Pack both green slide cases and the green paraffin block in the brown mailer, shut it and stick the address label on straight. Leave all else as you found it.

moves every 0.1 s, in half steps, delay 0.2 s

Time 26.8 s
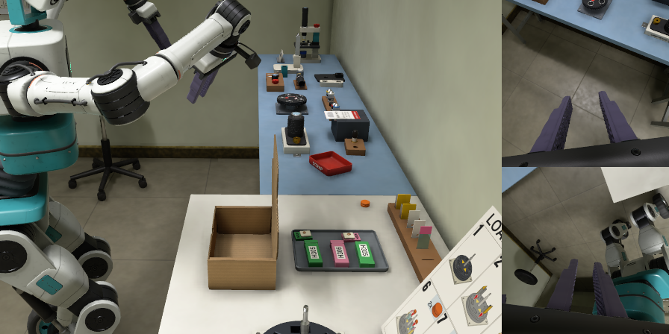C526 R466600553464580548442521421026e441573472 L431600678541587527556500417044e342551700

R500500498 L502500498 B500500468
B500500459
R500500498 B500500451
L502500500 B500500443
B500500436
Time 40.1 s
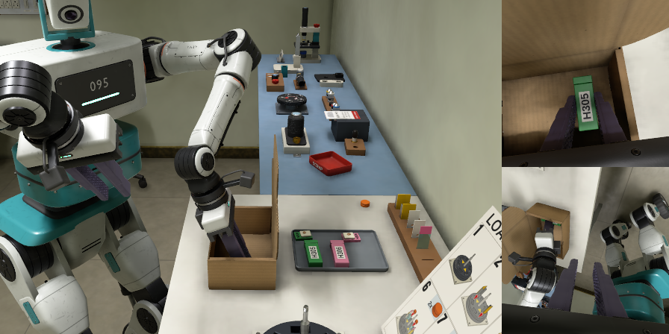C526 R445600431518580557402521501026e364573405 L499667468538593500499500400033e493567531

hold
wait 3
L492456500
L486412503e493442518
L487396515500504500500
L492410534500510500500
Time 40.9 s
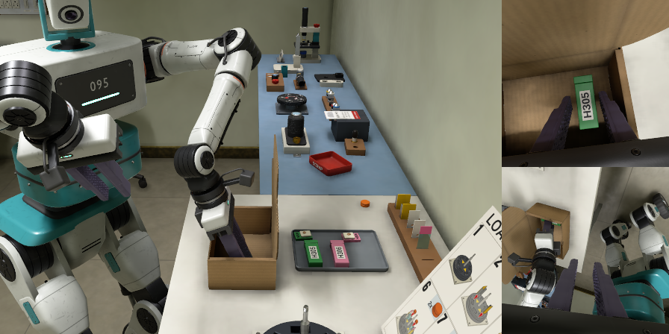C526 R445600431518580557402521501026e364573405 L497657468538593499499500400045e492561533

L504444562500518500500
L513476587500524500500
L520492600502528500500
L520498602502530500500
L518498602502530500500e524490620
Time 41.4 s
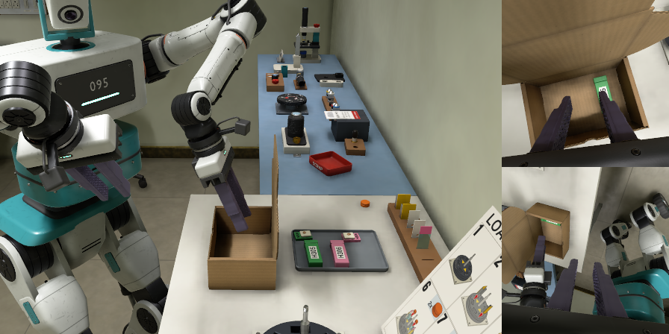C526 R445600431518580557402521501026e364573405 L498644484538592493483499401045e499549555

L516498601502530502500e515496628
L516498601502530502500e513524640
L518500600502528500500e512554653
L524500599502530500500e497578662
L528500592502532502500e477590662
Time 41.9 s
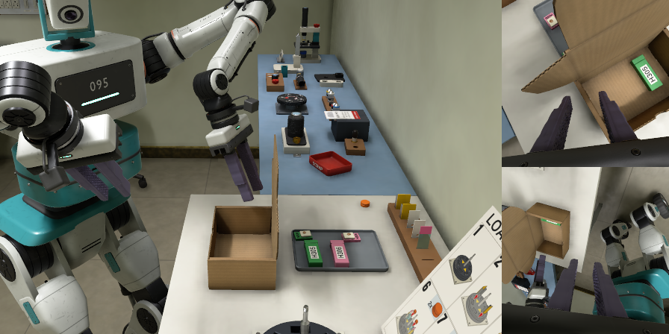C526 R445600431518580557402521501026e364573405 L503643512534592483455500411045e504553593

L543500573502534500500e461584634
L557500552502534500500e458562598
L573500526502536500500e470538557
L584502502502536500500e492520520
L586506481502536500500e512506487
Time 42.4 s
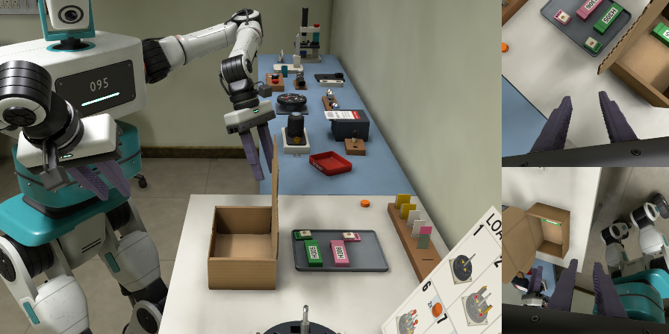C526 R445600432518580557402521501026e364573405 L517643532526593472427500432045e495573625

L582506461500538498500
L568508442500538498500
L549512429500536498500
L528518413500534498500
L509522400500534498500
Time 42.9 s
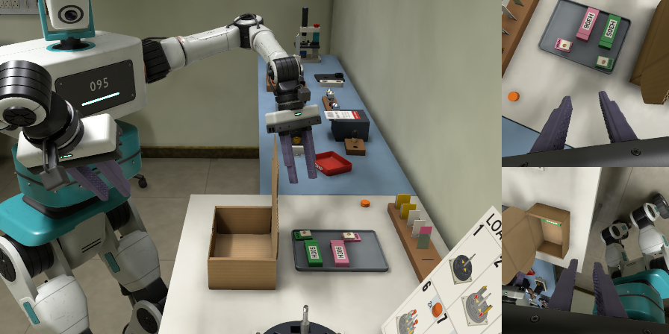C526 R445600432518580557402521501026e364573405 L536645522515593466409500458045e503572614

L497522394500532498500e532496402
L491522394500530498500e525500399
L487522394500530498500
L487522403500528500500
L492514440500516500500
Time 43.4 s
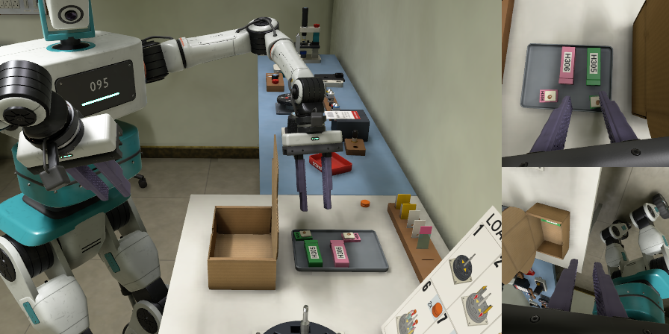C526 R445600431518580557402521501026e364573405 L537651495505593463401500487045e511572586

L496504480
L500498500498500498500
L500500502
hold
hold
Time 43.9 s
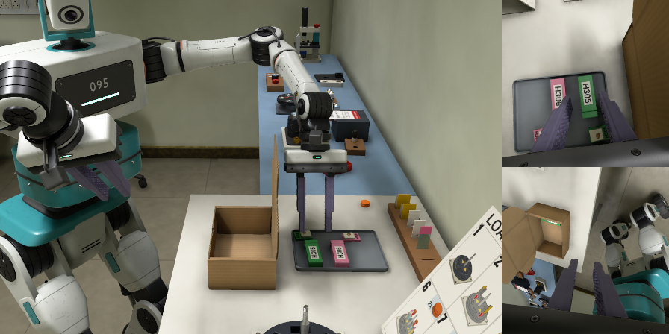C526 R445600432518580557402521501026e364573405 L536653484501593463400500497045e511574579

hold
L500500502
hold
hold
hold
L499526494
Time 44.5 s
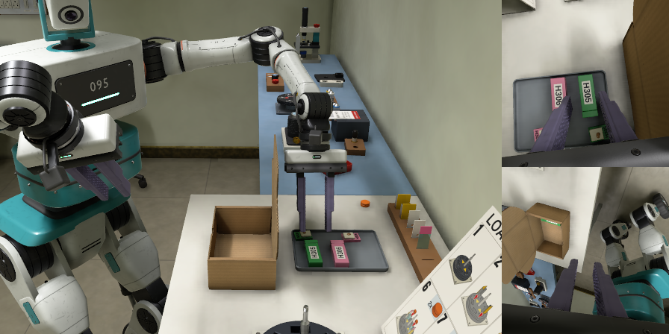C526 R445600431518580557402521501026e364573405 L536653485501593462400500497045e511574579

L498550488500498500500
L498554488
L500542490
L498532492
L499524494
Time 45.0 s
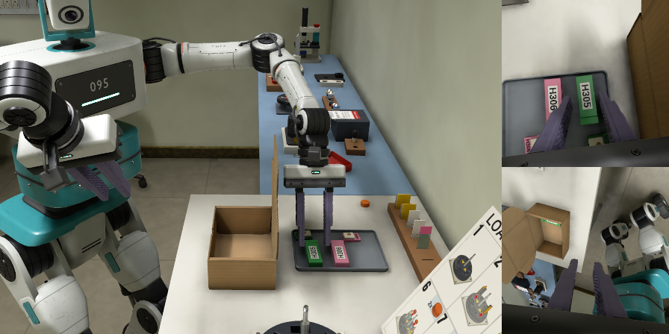C526 R445600431518580557402521501026e364573405 L535663482501593463400500496045e512579576

L502512498
hold
L500500500
hold
L500500500500500500483
hold
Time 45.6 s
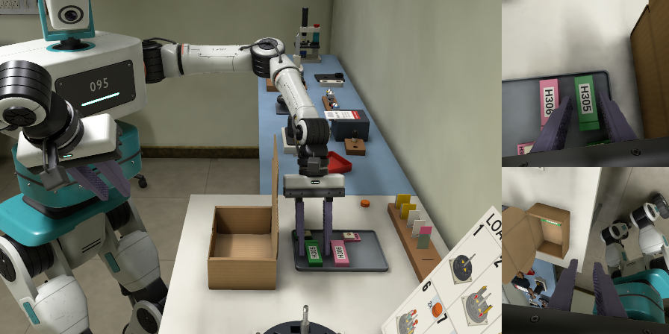C526 R445600431518580557402521501026e364573405 L535667481502593463400500496045e512580574

hold
hold
hold
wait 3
L501462504500498500500
L500426512500496500500e498460521
